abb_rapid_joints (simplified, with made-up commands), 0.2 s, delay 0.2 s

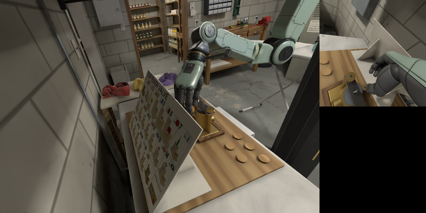R joints -22 8 107 24 -85 -36, 513 282 160, 1 2 -100, 47 88 2, 34, tips 19 29 149, 31 82 150, 8 82 150, -13 49 79. Torso joints 806. Base. Camera 499 752 476, 24 -80 -55, -97 -20 -13
MoveAbsJ [-22.2,8.4,107.1,23.6,-84.7,-35.6], v10, fine, tool0;
g_MoveTo 33.9;
Set_thumb [19.1,29.2,148.9];
Set_index [30.7,82.1,149.7];
Set_middle [8.3,82.4,149.7];
Set_ring [-13.3,48.6,79.2];
Set_torso [805.8];
Set_base [0.0,0.0,0.0];

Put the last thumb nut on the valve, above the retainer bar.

MoveAbsJ [-18.7,14.1,94.7,32.7,-87.7,-55.3], v300, fine, tool0;
Set_thumb [19.4,29.4,148.7];
Set_index [30.5,82.7,149.7];
Set_ring [-13.3,48.7,78.8];
Set_base [0.1,0.0,0.0];
